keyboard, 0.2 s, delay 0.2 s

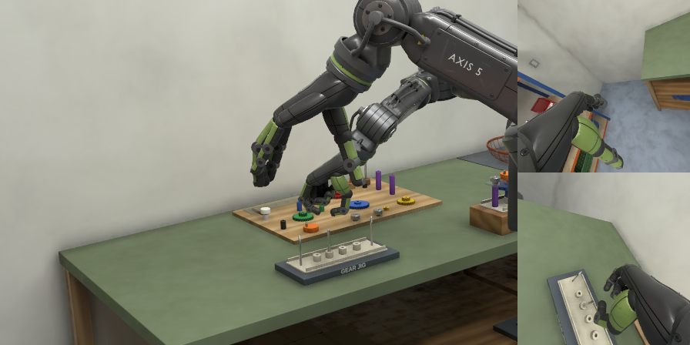R 104 560 1672, -1 100 0, -92 -1 39, 10, tips 17 29 106, 18 65 108, 7 44 74, -10 41 65, -22 39 59. L 49 293 1041, 0 100 0, 94 0 -34, 96, tips 15 12 123, 21 -106 124, 4 -106 125, -13 -107 122, -28 -104 102. Base. Camera 1517, -2 26 96, 100 6 0

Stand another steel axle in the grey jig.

R> d9 r3 w48 e4 L> w1
